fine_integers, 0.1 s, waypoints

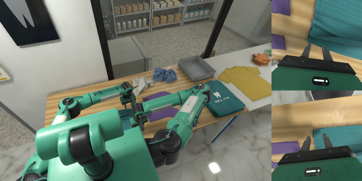R 358 -228 71, -1 0 -100, -8 100 0, 44. L 552 -211 74, -1 0 -100, -7 100 0, 41. Base. Camera -97 -79 990, 64 -19 -74, -31 -95 -2
35764,-22831,7097,1255,-31252,-36,4377,55241,-21119,7418,1143,-31249,43,4100,0,0,0

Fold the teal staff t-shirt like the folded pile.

36179,-22199,3870,147,-31322,-53,4377,54947,-22889,3646,346,-31253,159,4100,-2,-5,4
